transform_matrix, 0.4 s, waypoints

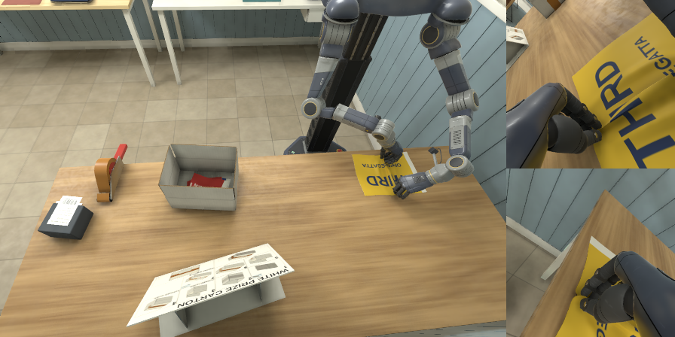R 374 99 816, 1 0 -100, 0 100 0, 0, tips 15 40 125, 21 55 126, 4 51 126, -13 47 122, -28 50 109. L 556 100 816, 0 0 -100, 0 100 0, 0, tips 15 -39 125, 21 -52 126, 4 -52 126, -13 -47 121, -28 -49 109. Base. Camera 1020 -593 1745, -54 5 -84, 5 100 3
right matrix: -1.000 -0.005 0.006 0.374 -0.005 1.000 -0.002 0.099 -0.006 -0.002 -1.000 0.816; gripper: 0.000; thumb: 0.015 0.040 0.125; index: 0.021 0.055 0.126; middle: 0.004 0.051 0.126; ring: -0.013 0.047 0.122; little: -0.028 0.050 0.109
left matrix: -1.000 -0.003 0.004 0.556 -0.003 1.000 0.001 0.100 -0.004 0.001 -1.000 0.816; gripper: 0.000; thumb: 0.015 -0.039 0.125; index: 0.021 -0.052 0.126; middle: 0.004 -0.052 0.126; ring: -0.013 -0.047 0.121; little: -0.028 -0.049 0.109
base: 0.000 0.000 0.000

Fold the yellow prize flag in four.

right matrix: -1.000 -0.006 0.004 0.374 -0.006 1.000 -0.003 0.100 -0.004 -0.003 -1.000 0.840; thumb: 0.016 0.056 0.119; index: 0.020 0.046 0.122; middle: 0.005 0.045 0.123; ring: -0.013 0.048 0.122; little: -0.028 0.049 0.109
left matrix: -1.000 -0.002 0.003 0.556 -0.002 1.000 0.001 0.100 -0.003 0.001 -1.000 0.838; thumb: 0.016 -0.057 0.119; index: 0.020 -0.040 0.122; middle: 0.005 -0.046 0.123; ring: -0.012 -0.048 0.122; little: -0.027 -0.050 0.109
